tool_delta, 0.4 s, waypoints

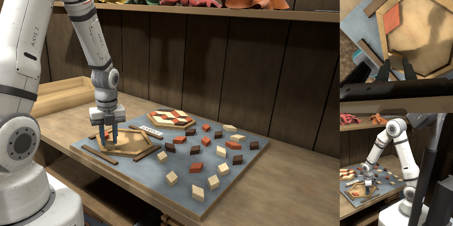R -193 436 808, 0 100 0, 92 -1 39, 29. Base. Camera 495, 2 37 93, 100 -4 0

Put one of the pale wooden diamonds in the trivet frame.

R500498508500500500515 B500500500
